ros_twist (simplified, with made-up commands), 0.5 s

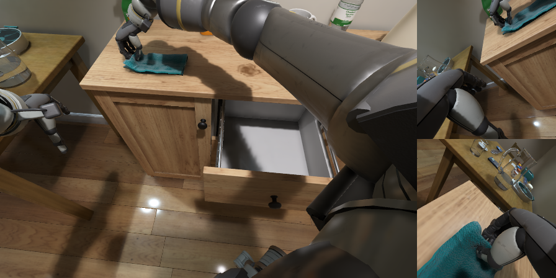R 879 -209 825, 0 0 -100, 68 73 0, 5, tips 14 32 103, 18 49 104, 3 50 104, -11 46 102, -24 48 92. L 678 40 869, 4 -1 -100, -95 30 -4, 81, tips 13 10 103, 18 -89 104, 3 -89 105, -11 -90 102, -24 -88 86. Camera 307 -45 1184, 43 -35 -83, -63 -77 0

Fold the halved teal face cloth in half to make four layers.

right_twist: {linear: {x: -0.066, y: -0.072, z: 0.104}, angular: {x: 0.00, y: 0.00, z: 0.00}}
right_gripper: {position: 0.000}
right_thumb: {thumb_x: -0.001, thumb_y: 0.003, thumb_z: 0.001}
right_index: {index_x: -0.001, index_y: -0.004, index_z: 0.000}
right_middle: {middle_x: 0.001, middle_y: -0.003, middle_z: 0.000}
right_ring: {ring_x: 0.000, ring_y: 0.000, ring_z: 0.000}
right_little: {little_x: 0.000, little_y: -0.002, little_z: 0.000}
left_twist: {linear: {x: 0.000, y: 0.000, z: 0.000}, angular: {x: 0.00, y: 0.00, z: 0.00}}
left_gripper: {position: 0.081}
left_thumb: {thumb_x: 0.000, thumb_y: 0.000, thumb_z: 0.000}
left_index: {index_x: 0.000, index_y: 0.000, index_z: 0.000}
left_middle: {middle_x: 0.000, middle_y: 0.000, middle_z: 0.000}
left_ring: {ring_x: 0.000, ring_y: 0.000, ring_z: 0.000}
left_little: {little_x: 0.000, little_y: 0.000, little_z: 0.000}
